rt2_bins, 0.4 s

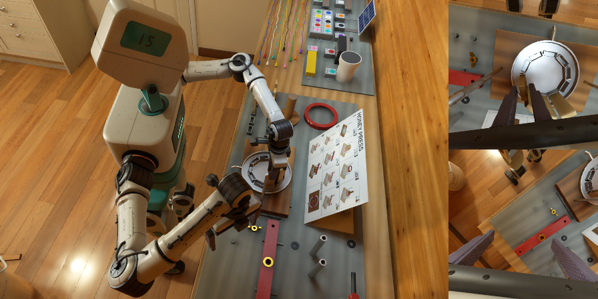R 360 -360 319, 0 0 -100, 79 61 0, 128. L 493 -49 161, 1 0 -100, -18 98 -1, 27. Base. Camera 365 -685 1178, -5 58 -81, 100 9 0

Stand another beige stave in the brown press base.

0 128 128 128 128 128 128 0 128 128 133 128 128 128 202 128 128 128
